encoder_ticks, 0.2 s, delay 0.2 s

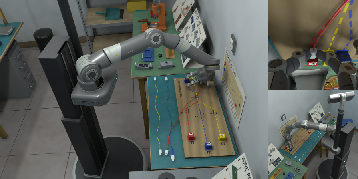R joints -35 75 -26 59 -96 -76 1, 660 385 844, -18 43 -88, -97 -21 10, 8, tips 0 -16 174, 30 95 176, 0 15 177, -30 95 176. Torso joints 854. Base. Camera 620 -1050 2130, -22 70 -68, 97 20 -11
1649,2906,1749,2716,955,1188,2057,8,0,-16,174,30,95,176,0,15,177,-30,95,176,854,0,0,2048

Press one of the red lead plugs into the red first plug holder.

1644,2914,1751,2704,954,1190,2068,0,0,16,156,30,95,176,0,-36,141,-30,95,176,854,0,0,2048
